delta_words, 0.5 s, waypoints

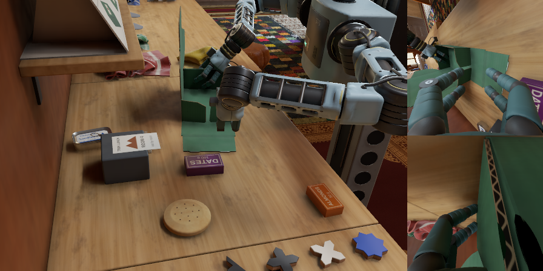R 3 565 1272, -64 76 -3, 5 0 -100, 3, tips 19 0 128, 19 19 128, -19 18 129, -19 -1 128. L 73 472 863, -2 68 73, 3 73 -68, 36, tips 19 26 131, 19 -26 131, -19 -26 131, -19 26 131. Base. Camera 1396, 2 53 85, 100 -3 0

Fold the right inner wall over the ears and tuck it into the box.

R down 2 tipaway 0 close 3t500517489i500477490m500467481r500527479 L right 6 down 3 near 29 tipaway 8 tipleft 1 close 1t500499500i500500500m500501500r500500500 B500500500
